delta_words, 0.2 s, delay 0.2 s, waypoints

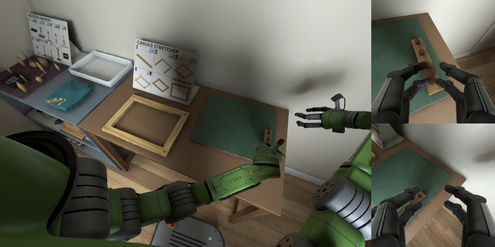R 517 533 426, -27 71 65, 92 0 38, 46, tips 18 -31 147, 18 31 146, -18 31 146, -18 -31 146. L 394 667 326, 52 65 55, 73 0 -69, 22, tips 18 19 147, 18 -18 146, -18 -13 145, -18 13 145. Base. Head 18 54. Camera 728, 0 81 59, 100 0 0

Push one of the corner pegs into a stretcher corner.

R right 0 close 1t500499500i500500500m500500500r500500500 L left 7 up 28 away 5 tipaway 0 open 1t500500500i500500500m500515493r500485493 B500500499 E499500
